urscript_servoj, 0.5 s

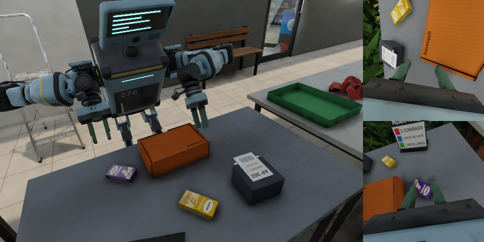R joints 139 59 -93 131 -123 80 78, 551 -249 159, 74 -3 -68, -6 -100 -2, 36. L joints 139 30 -96 99 -105 76 -23, 627 113 130, 51 -4 -86, -85 5 -52, 62. Torso joints 293. Base. Camera 1186 -231 572, -76 35 -54, 45 89 -6
servoj([2.4323, 1.0371, -1.6158, 2.2784, -2.1520, 1.3971, 1.3697]) # right
rq_move(171) # right
servoj([2.4331, 0.5289, -1.6810, 1.7198, -1.8350, 1.3264, -0.3951]) # left
rq_move(110) # left
set_torso([0.293])
set_base([0.000, 0.000, 0.0000])

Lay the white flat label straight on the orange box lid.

servoj([2.4293, 1.0374, -1.6180, 2.2785, -2.1553, 1.3955, 1.3710]) # right
servoj([2.3277, 0.6169, -1.7393, 1.5825, -2.1855, 0.9685, -0.4719]) # left
set_torso([0.294])
set_base([0.000, 0.000, -0.0001])
